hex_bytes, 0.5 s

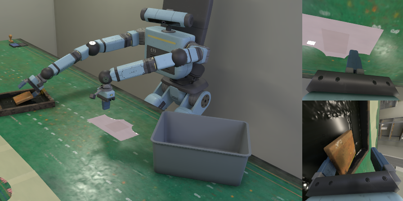R -741 836 1954, -70 57 -43, -49 -82 -30, 90. L -211 794 1694, 0 100 0, -68 0 73, 0. Camera 896, 2 40 92, 100 -5 0

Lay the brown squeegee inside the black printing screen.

7FC74477BA278068070C3800800800800800800FFF
